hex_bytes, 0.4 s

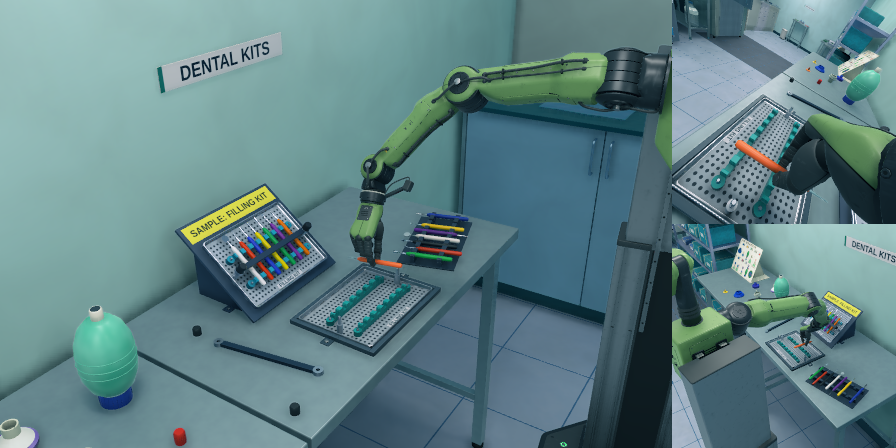R 64 830 1440, 13 99 -3, -52 5 -85, 1, tips 16 35 125, 16 57 125, 6 45 62, -10 43 56. Base. Camera 917, -2 45 89, 100 4 0

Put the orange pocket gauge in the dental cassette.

7F27EC7F7800800800FFF80080080080080080080080080080080080080A800832
